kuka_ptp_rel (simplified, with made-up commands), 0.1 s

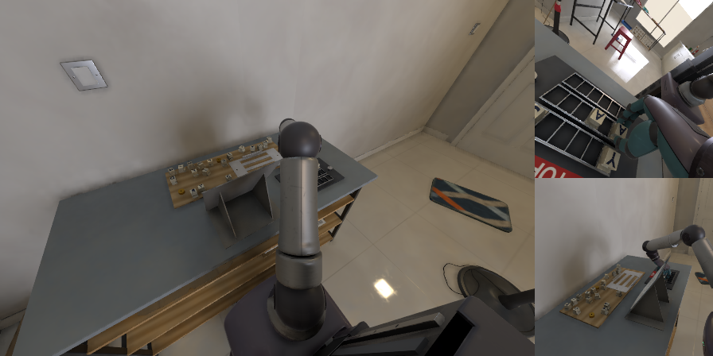R joints 32 47 -2 66 -17 100 149, 434 -322 792, 0 2 -100, -100 1 0, 19, tips 15 29 124, 24 62 125, 6 63 125, -10 43 56, -22 42 50. Torso joints 481. Base. Head -31 44. Camera 13 110 1370, 61 -36 -70, -51 -86 0

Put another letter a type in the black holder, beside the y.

PTP_REL {A1 0.00, A2 -0.65, A3 0.03, A4 -0.55, A5 -0.10, A6 1.15, A7 -0.34}
GRIP(24.0)
SET_thumb({thumb_x -0.1, thumb_y -1.6, thumb_z 0.0})
SET_index({index_x 0.1, index_y 1.8, index_z 0.0})
SET_middle({middle_x 0.0, middle_y 1.4, middle_z -0.1})
